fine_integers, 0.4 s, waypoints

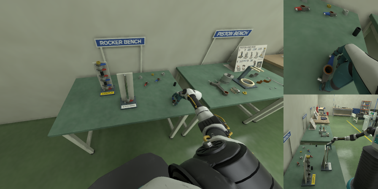R 471 -591 16, 14 32 -94, 91 -41 -1, 58, tips 15 -3 125, 15 96 125, 6 44 67, -10 40 60, -21 40 54. Base. Head -26 44. Camera 84 -43 703, 62 -32 -72, -44 -90 1
47100,-59122,1624,-24505,-15800,-4281,5753,1482,-275,12453,1500,9567,12544,612,4389,6711,-981,4042,5970,-2118,3967,5410,0,0,0,-4594,7623

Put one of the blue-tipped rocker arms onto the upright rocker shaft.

47321,-58674,4124,-24506,-15800,-4289,4328,1577,1814,12556,1591,7497,12641,613,4391,6367,-980,4161,5629,-2122,4076,5179,0,23,0,-4574,7620
